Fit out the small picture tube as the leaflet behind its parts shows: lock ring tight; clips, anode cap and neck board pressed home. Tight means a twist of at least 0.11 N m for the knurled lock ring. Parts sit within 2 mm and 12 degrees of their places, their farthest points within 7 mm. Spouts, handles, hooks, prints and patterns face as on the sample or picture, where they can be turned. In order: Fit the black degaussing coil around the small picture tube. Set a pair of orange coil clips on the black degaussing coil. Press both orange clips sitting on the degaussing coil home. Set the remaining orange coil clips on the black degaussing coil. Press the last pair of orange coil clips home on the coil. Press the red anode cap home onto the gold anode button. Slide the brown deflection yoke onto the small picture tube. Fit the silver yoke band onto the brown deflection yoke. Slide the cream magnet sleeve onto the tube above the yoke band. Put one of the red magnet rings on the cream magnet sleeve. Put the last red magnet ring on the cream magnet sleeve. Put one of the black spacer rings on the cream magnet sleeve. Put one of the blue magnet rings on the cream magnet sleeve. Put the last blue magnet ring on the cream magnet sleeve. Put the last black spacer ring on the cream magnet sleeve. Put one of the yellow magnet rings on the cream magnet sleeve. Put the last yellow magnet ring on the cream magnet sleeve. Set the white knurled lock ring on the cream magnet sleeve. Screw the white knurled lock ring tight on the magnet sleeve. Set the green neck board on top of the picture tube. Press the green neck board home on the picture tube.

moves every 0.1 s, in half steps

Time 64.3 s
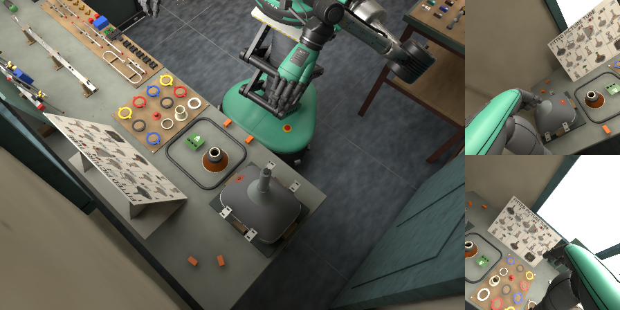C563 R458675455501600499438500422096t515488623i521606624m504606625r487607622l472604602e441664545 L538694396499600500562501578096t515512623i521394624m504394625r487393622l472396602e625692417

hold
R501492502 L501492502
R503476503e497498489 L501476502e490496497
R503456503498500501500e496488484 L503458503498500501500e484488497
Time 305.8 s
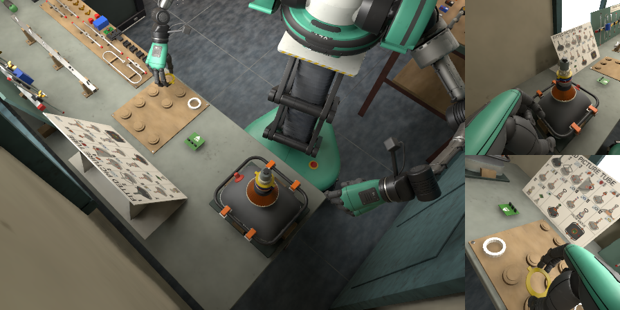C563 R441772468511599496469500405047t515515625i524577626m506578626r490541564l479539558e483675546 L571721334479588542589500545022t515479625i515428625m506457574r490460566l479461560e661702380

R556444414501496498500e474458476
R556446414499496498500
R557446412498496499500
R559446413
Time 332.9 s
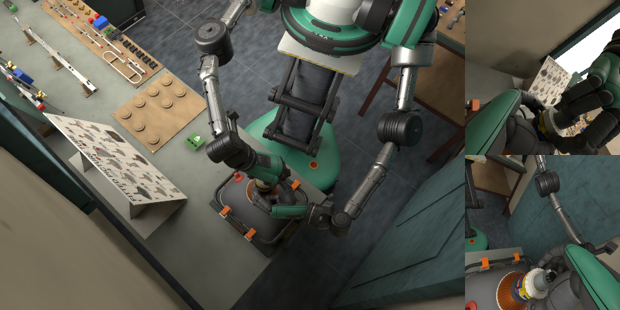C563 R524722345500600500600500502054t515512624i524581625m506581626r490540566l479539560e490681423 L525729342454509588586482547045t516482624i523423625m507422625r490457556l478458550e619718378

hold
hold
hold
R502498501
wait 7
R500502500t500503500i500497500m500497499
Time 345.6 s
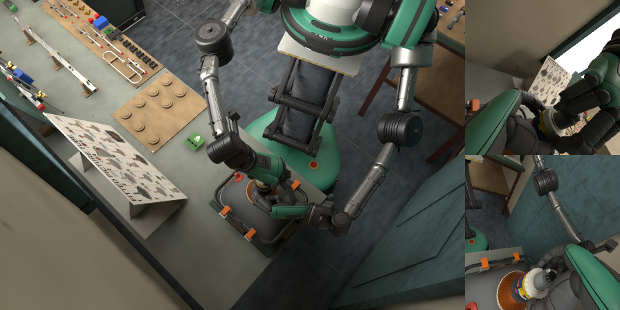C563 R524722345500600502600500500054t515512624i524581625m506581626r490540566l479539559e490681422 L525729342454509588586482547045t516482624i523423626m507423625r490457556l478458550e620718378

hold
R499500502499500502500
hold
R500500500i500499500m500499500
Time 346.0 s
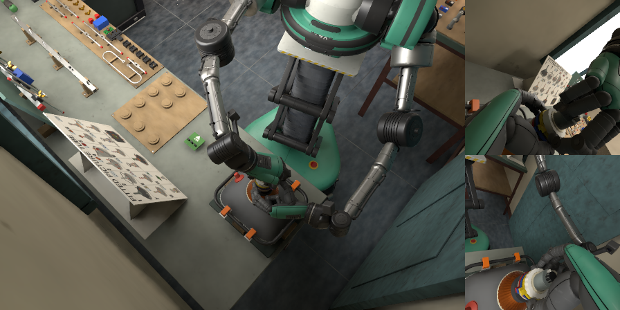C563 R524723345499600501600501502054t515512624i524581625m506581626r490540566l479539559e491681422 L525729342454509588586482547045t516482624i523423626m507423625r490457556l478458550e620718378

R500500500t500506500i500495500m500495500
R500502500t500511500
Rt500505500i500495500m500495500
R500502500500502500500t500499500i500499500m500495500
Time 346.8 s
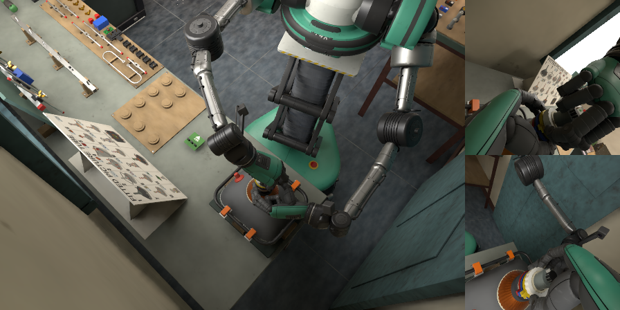C563 R524723345498600502596502472043t515518624i524576625m506576625r490540564l479539558e484681427 L525729342454509588586482547044t516482624i523423626m507423625r490457556l478458550e619718378

R499498502498600499500t502519496i499490499m500491498r500500497e423484563
R501498502498602499500r500500497l501500498 Lt501482496
R502498501498600499500r500500497l500500498
R502498501498600499500r500500497l500500498
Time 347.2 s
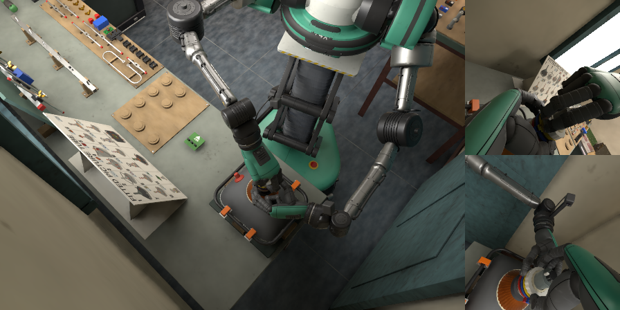C563 R524723345498600501553502415042t515519624i524576626m506576625r490540560l479539555e471676438 L525729342454509588586482547045t515482624i524423626m507423625r490457556l478458550e619718378

R502500501498600499500
R502500501498602499500r500501497l500501498e511478491
R502500501500606500500
R502500499500608500500
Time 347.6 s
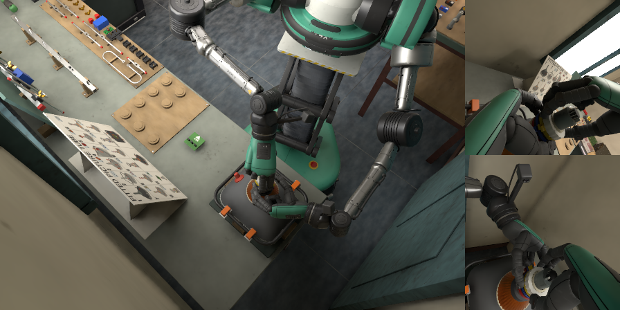C563 R524723345499600501483501401042t515519624i524576626m506576625r490541557l479540553e473670437 L525729342454509588586482547044t515482624i523423626m507423625r490457556l478458550e619718378

R502500499499610502500t502518497r499501499l500501499
R501500498499610502500
R501500498499610502500e584490441
R501500498499608502500r500501499l500501499e591488445
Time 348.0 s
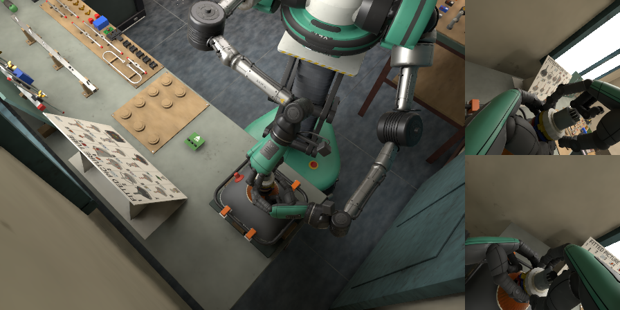C563 R524723345500600500420500440042t514518624i524575626m506575625r490542557l478541552e486669426 L525729342454509588586482547044t514482624i523423626m507422625r490457556l478458550e619718378

R498500499499608502500
R498500499499610502500 Lt504483497
R498500499501602502500
R500500500501582502500e586516475
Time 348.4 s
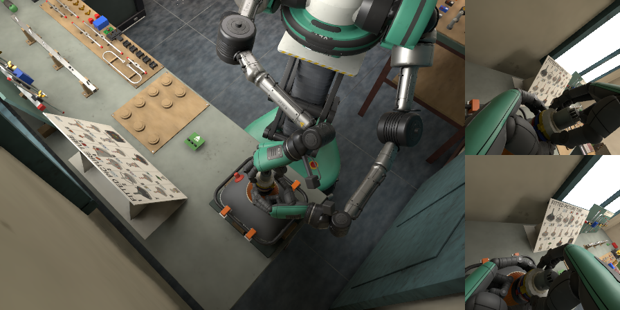C563 R524723345499600500400499501042t513518624i524575626m506575625r490542556l478542551e504671417 L526729342454509588586482547044t515482624i523423626m507422625r490457556l478458550e619718378

R499500502502558501500t505520496i499492498r500501500
R499500502500530500500
hold
hold
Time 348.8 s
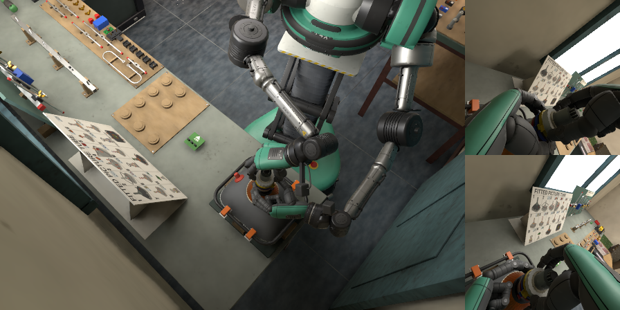C563 R524723345499600499403499526042t513518624i524575625m506575625r490543556l478542551e512672415 L525729342454509588586482547044t515482624i523423626m507422625r490457556l478458550e619718378

hold
Rt505516497i499492499m500493498
R498498499502500501500t502507499i500497499m500497499
Rt500499500i500501500m500501500
R498498499502498501500t500499500i500501500
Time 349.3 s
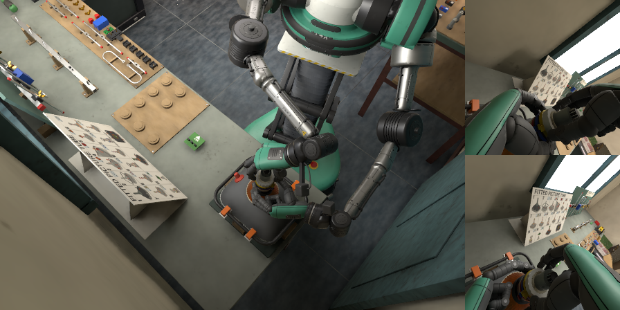C563 R524723345499600499403499526045t513516624i524576625m506576625r490543556l478542551e512672415 L525729342454509588586482547044t515482624i524423626m507422625r490457556l478458550e619718378

R499498502t500499500i500502500m500502500
R501498502502496501500t501499500i500503500m500502500
R501498502502480501500t501496500i500505500m500504500
R501500502502458501500t502496500r500500503l500500503
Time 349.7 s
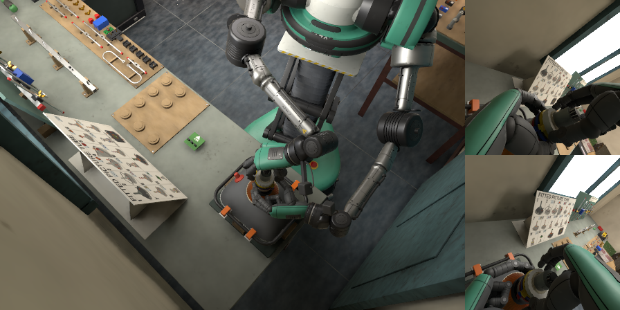C563 R524722345498600500401498516052t514513624i524580625m506580625r490543556l478542551e510672415 L525729342454509588586482547044t516482624i524423626m507422625r490457556l478458550e619718378

R501500502502430499500t501498500i500502500r500499504l501498505e432480520
R501498502502408499500t501499500r500496505l501497506
R501498502502396499500r500498505l500499503
R501500502502392501500r500500504l500500502e406484550
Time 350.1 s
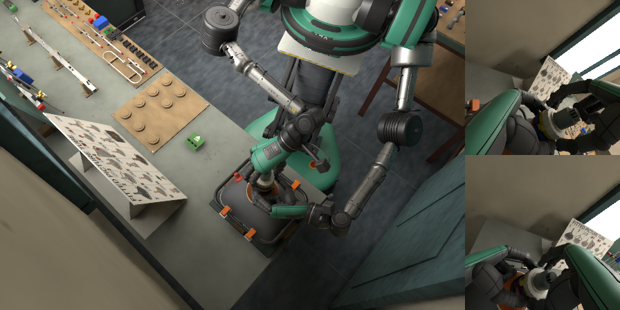C563 R524723345499600501408499462054t515512624i524581625m506581625r490540562l479540557e494668421 L525729342454509588586482547045t516482624i524423626m507422625r490457556l478458550e619718378

R501498502500392500500r500501503l500500502
R501498502501394498500r500500502e419496556
R502498501501394498500
R502498501501394498500r500499501l501500501
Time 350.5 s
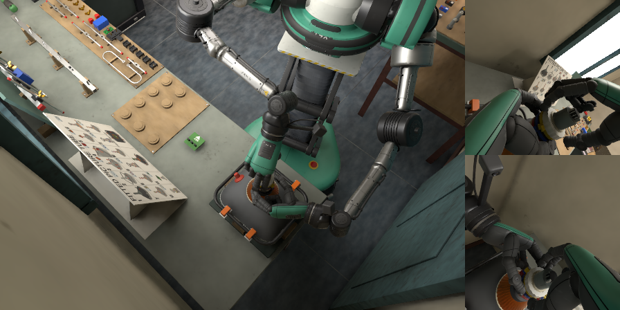C563 R524723345498600501460501408054t515512624i524581625m506581625r490540565l478540559e478667432 L525729342454509588586482547044t516482624i523423626m507422625r490457556l478458550e619718378

R500496500501396498500r500500501e452520542
R498496499501398498500l500499501
R499496498501400498500
R499500498501402498500
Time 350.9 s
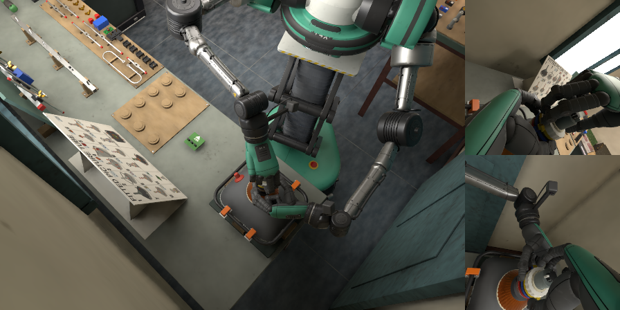C563 R524722345498600502532502405054t515512624i524581625m506581625r490540566l478539560e471672439 L525729342454509588586482547045t516482624i524423626m507422625r490457556l478458550e619718378

R499498496501402498500
R501500498501400498500
R502502499501396498500
R502502499502394499500e572512440
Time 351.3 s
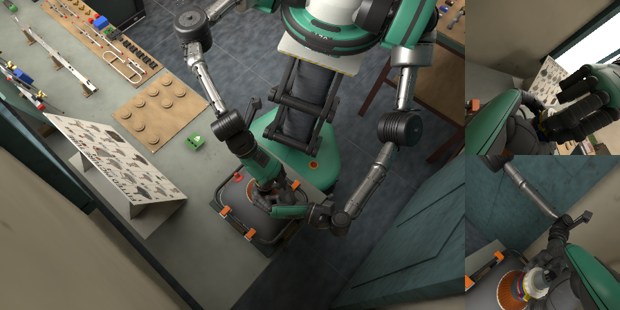C563 R524723345498600501586502449054t515512624i524581625m506581625r490540566l478539560e476681433 L525729342454509588586482547045t516482624i524423626m507422625r490457556l478458550e619718378

R502500499501406498500
R502500501500426500500
R501500502500454500500
R501498502500480500500
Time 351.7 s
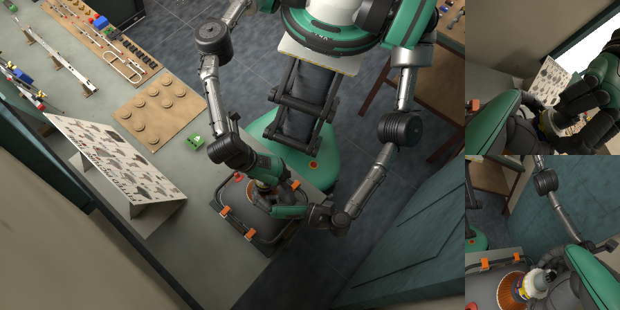C563 R524723345500600502600500502054t515512624i524581625m506581625r490540566l478539560e490680422 L525729342454509588586482547044t516482624i523423626m507422625r490457556l478458550e620718378

hold
hold
R500500500t500501500i500499500m500499500
R500502500t500505500i500495500m500495500
R500502500
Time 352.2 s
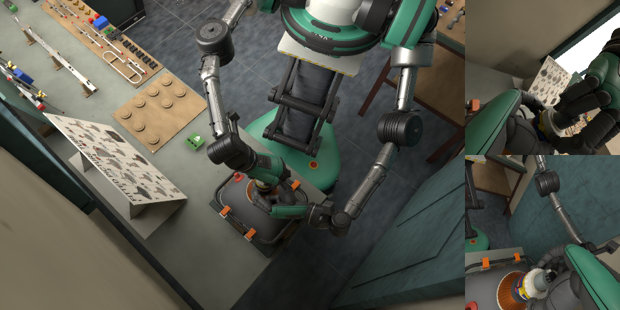C563 R524723345500600502600500502051t515513624i524580625m506579625r490540566l478539560e491680422 L525729342454509588586482547044t516482624i523423626m507422625r490457556l478458550e620718378

R500502500499502502500t500505500i500495500m500495500
R500500500499506502500t500499500i500495500m500495500
R500500500500522500500i500495500m501500500
R498500499500542500500t500505500i499499500m500498499
